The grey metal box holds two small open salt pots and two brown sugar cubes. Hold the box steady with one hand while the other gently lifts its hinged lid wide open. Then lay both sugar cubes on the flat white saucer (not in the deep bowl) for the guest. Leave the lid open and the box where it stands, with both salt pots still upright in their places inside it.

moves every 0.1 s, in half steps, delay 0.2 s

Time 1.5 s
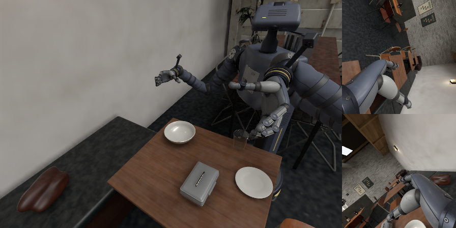C536 R486605471519504402406473481096t515488623i521606624m504606625r487607622l472604602e555665542 L535556329405492469475457587096t515512623i521394624m504394625r487393622l472396602e627590327

hold
R500494500 L500494500
R500482500e500482500 L500482500e500482500
R501466502e502464499 L501466502e497468499
R501452502e500454500 L501452502e500452500
R500446500e495452502 L500446500e509436505
R500450500e495454502 L500450500e508444503
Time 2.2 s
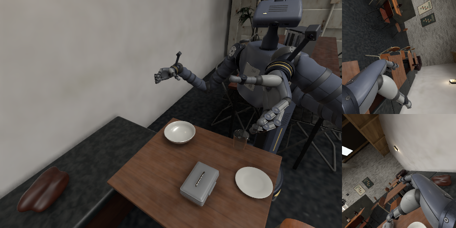C536 R486600471519504402406473480096t515488623i521606624m504606625r487607622l472604602e555662542 L535551329405492469475457587096t515512623i521394624m504394625r487393622l472396602e628586327

R500456500e498458501 L501456502e503454501
R500460500e502460499 L500460500e500460500
R502464499e504460498 L500464500e495468498
R502476499e510468498 L500474500e487490495
Le489502496
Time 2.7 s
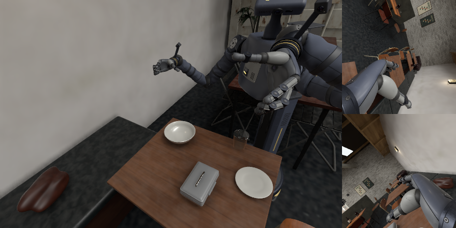C536 R486587471519504402406473480096t515488623i521606624m504606625r487607622l472604602e554649543 L535538329405492469475457587096t515512623i521394624m504394625r487393622l472396602e629572328

hold
hold
hold
hold
R500496500 L500496500
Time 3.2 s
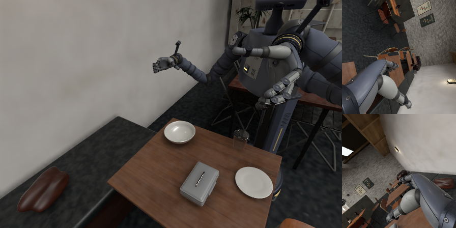C536 R486585471519504402406473480096t515488623i521606624m504606625r487607622l472604602e555645542 L534536329405492469475457587096t515512623i521394624m504394625r487393622l472396602e627571327

R500486500e500486500 L500486500e502486499
R500470500e500470500 L500470500e500472500
R501456502e498458501 L501456502e503454501
R501448502e495454502 L503448501e511436504
R501450502e496454502 L501450502e508442503
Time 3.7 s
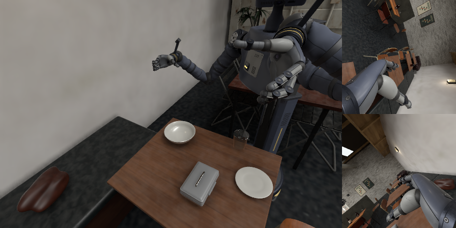C536 R486581471519504402406473480096t515488623i521606624m504606625r487607622l472604602e555642542 L534532329405492469475456587096t515512623i521394624m504394625r487393622l472396602e627567327

R500454500e498456501 L501454502e503452501
R499460498e500458500 L500460500e497462499
R499462498e502460499 L499460498e497464499
R500470500e507464497 L500470500e489480496
R501484502e507478497 L501484502e489496496
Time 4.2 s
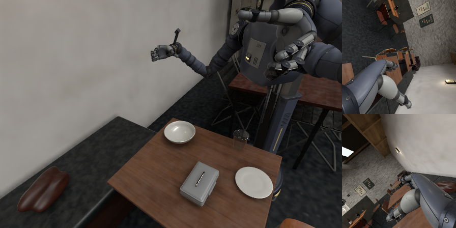C536 R486568471519504402406473480096t515488623i521606624m504606625r487607622l472604602e554630543 L535519329405492469475456587096t515512623i521394624m504394625r487393622l472396602e629553328

hold
hold
hold
hold
hold
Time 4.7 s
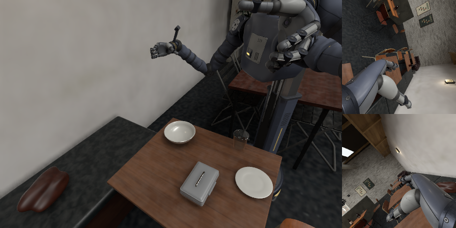C536 R486565471519504402406473480096t515488623i521606624m504606625r487607622l472604602e555625542 L535516329405492469475457587096t515512623i521394624m504394625r487393622l472396602e627551327

Li499500500m500505500r500501500
Li497500500m500529496r500518501l500505503
Li496500500m501553477r501547490l503533506
Li495500500m502551460r502562461l507560489
Lm502530456r502543450l507556460
Lr501516459l502528455
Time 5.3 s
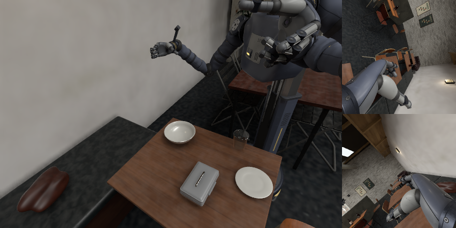C536 R486565471519504402406473480096t515488623i521606624m504606625r487607622l472604602e555625542 L535516329405492469475456587081t515512623i518395624m505438611r488430617l474419609e627551327

Ll500503472
Lm500500497r501500494l500499493
Lm500500499r501500498l501500498
Rt504502501i500502499 Ll501500498
Rt531521502i501510496m500507499r500502499 Lr500500499
Rt555551491i503526485m500518496r499512496l498504498 Ll500500498
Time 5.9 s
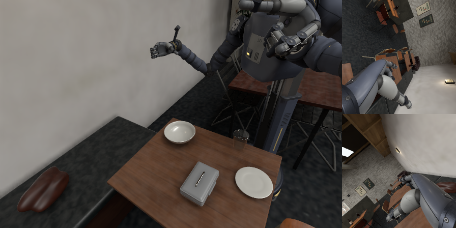C536 R486565471519504402406473480096t515488623i521606624m504606625r487607622l472604602e555625542 L535516329405492469475457587072t515512623i515395624m506456575r490460567l478461563e627550327

Rt553578471i505533477m500531489r497520491l494509493
R500500500t518587455i505527478m500536480r496532480l490515487
Rt488566461i503517483m501523485r496524483l491515485
Ri501507492m501511491r498513488
Rt485513493i500503496m500505495r499504495l497506493
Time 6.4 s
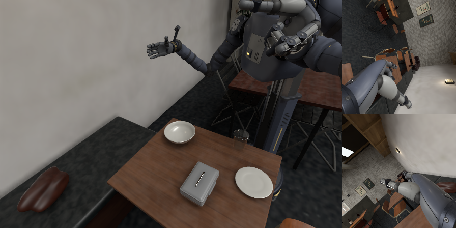C536 R486565471519504402406473480056t580566597i526636606m504639614r485630611l467611597e555625542 L535516329405492469475457587072t515512623i515395624m506456574r490460566l478461560e627550327

Rt491505498m500504496r500503496
Ri500501499 Lt500498501i500506502
R503502497502500499500i500501499r500501499l499502497 L493502494t500495502i500508502
R505506491504500498500t500501499i500501498 L484504488503500503500t500493501i500509501
R512514477509500496500i500502497 L463516475511502506500t500488501
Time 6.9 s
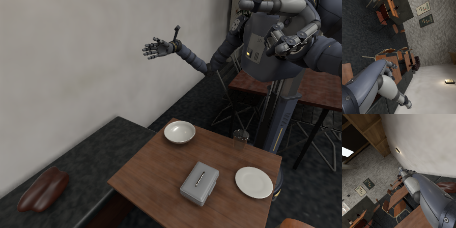C536 R486565471519504402406473481029t556603575i526641601m504653602r483644598l461621588e555625542 L535516329405492469475457587071t515512623i515396624m506456574r490460566l478461560e627550327

R518522461516502493500 L441532461519502509500t500488500i500506500
R522530451523502492500 L428554451528504514500t500489500i500505500
R527534447525502491500i501503496 L424574453537506519500t500495500i500507500
R528538446526502490500 L429594459547506521500t500496500
R529540448526502490500e488498488 L439604470551506521500t500496500i500505500
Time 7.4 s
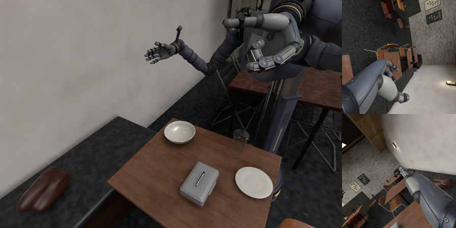C536 R489570464519514403404480479028t556604574i526640601m504653602r483645598l461620588e555625543 L523523321406489469480444580048t515496625i515408626m506456574r490460566l478461560e628545328

R531542451529500491500e488498483 L448610482555506521500i500505500
R532544453529500491500e486496482 L456612489558506522500t500497500i500505500
R533544457529500491500e484494483 L463614497560504522500t499500500i500502500
R534548459529500491500 L471614504561502519500t500487499i501513499m500500498r500500498l501500498
R533548461532500492500 L478610510563500518500t500501500i500501500m500500499r499500500l500500499
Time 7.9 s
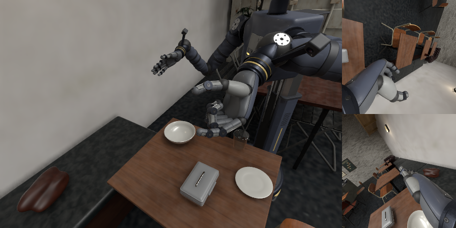C536 R497582450520536409403494476028t556604574i527640601m505653602r483645598l461620588e552624541 L507550314407486468498411546039t515490625i515417625m506456574r490460566l478461560e625550327

R532552464532498494500 L484608514562498516500t500501500m500500501
R534554467532496494500 L490606517562496516500t500504500m500500501r500500501l500500501
R535554469534496493500e483494472 L494602520561496514500e507570506
R533556472535496495500 L498598525563494514500e511576510
R535556476534494498500 L502594525562492512500e511578515
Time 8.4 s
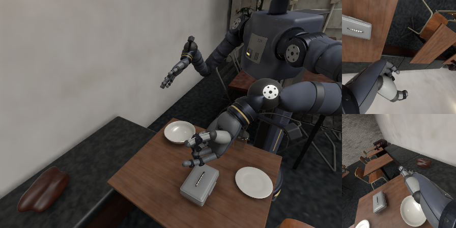C536 R506597440524559423403508476028t556604574i527640601m505653602r483645598l461620588e547622536 L502579316409491459514401491036t515488625i515419625m506456574r490460566l478461559e625563327

R535558480535492500500 L509590529561492510500e518580521
R534558483535490500500 L511586530560490511500e518574525
R532558484534486502500 L516582530560488511500e521570528
R530556484533482505500 L519580533561488508500
R528554483530478509500 L522578534561488508500
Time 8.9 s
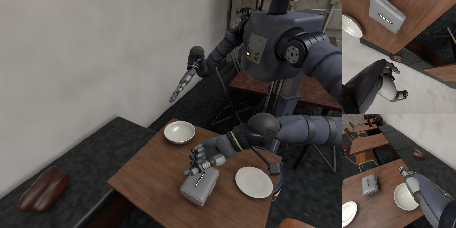C536 R516613435530580447405519475028t556604574i527640601m505653602r483645598l461620588e543620528 L503605323413507451527424441036t515488624i515419625m506456574r490460566l479461560e628583332

R524554485526476510500e474474496 L524574533561486508500
R521554484521474513500e474474501 L528570533562486505500
R519552483518472516500e487486495 L531564535562486505500
R517550479514470516500 L533562536560484506500
R516550477509470516500 L536558532559482504500
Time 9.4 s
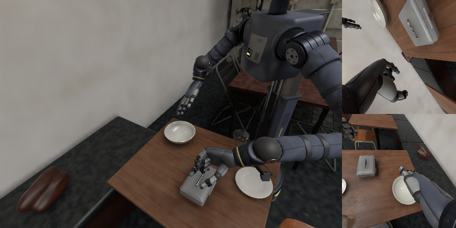C536 R523629431530592476410519461028t556604574i527640601m505653602r483645598l461620588e538616525 L509626331418530451540470414036t515488624i515419625m506456574r490460566l479461560e635600341

R514552476507468516500 L539556533559482504500
R514552476505468517500 L539552533557484505500
R512552477503468516500 L540546530555484506500
R512554477500466515500e509510500 L540542526553484505500
R510556478498466516500 L539538524549484502500
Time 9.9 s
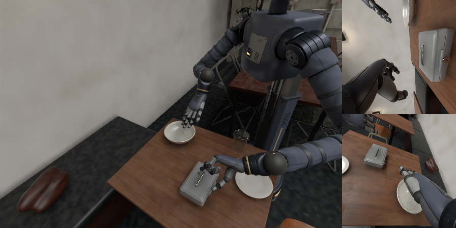C536 R527645425518598494424510436028t556604574i527640601m505653602r483645598l461620588e537615523 L520644342423553464555525420036t515488624i515419625m506456574r490460566l479461560e646616360

R511558480497468517500 L538532522543486503500
R510556483496468515500 L535526519538486503500
R509554485495470513500 L533522516537488503500
R507548486497474512500 L531520515532490503500
R506544489496478511500 L530518513529490502500
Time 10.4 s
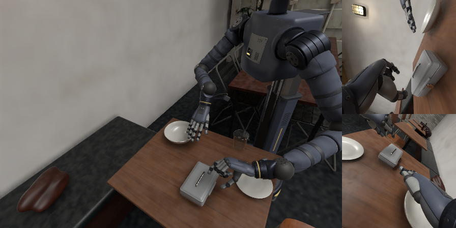C536 R529659420507600497445501417028t556604574i527640601m505653602r483645598l461620588e539617523 L530653348426563476563553443036t515488624i515419625m506456574r490460566l479461560e652622373

R505534491495482509500e492494501 L526516510525490502500
R505528496496486506500e487488501 L524514509523492503500
R501518497497490503500 L516508506516494502500
R502512499 L509504505509496500500
R500506500500498500500 L503502503
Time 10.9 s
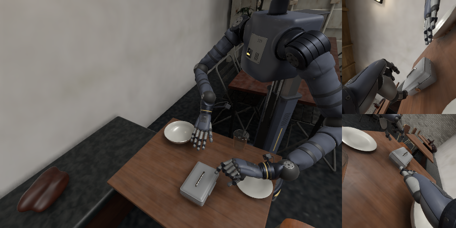C536 R530669417498600494462494408028t556604574i527640601m505653602r483645598l461620588e537616523 L538657351426566487565567465036t515488624i515419625m506456574r490460566l479461560e656624383

hold
hold
hold
R498504496 L496504502501500502500
R496514491 L490512502502500504500t500499500i500501500
R494528481 L482524504504500505500
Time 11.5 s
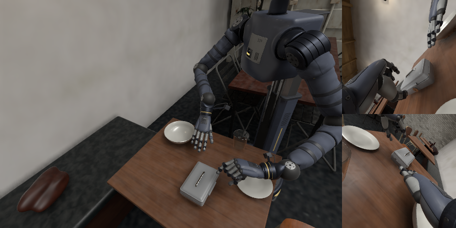C536 R530671417498600494465493407028t556604574i527640601m505653602r483645598l461620588e537615523 L539658352426566488566569469036t515488624i515419625m506456574r490460566l479461560e657624384

R488540473 L474534505506498508500
R486544469 L470538507506498508500e450534531
R487544471499498503500e503500462 L470536507506498508500
R490534474e495492465 L473528508505500506500
R492520477e495490469 L477518508
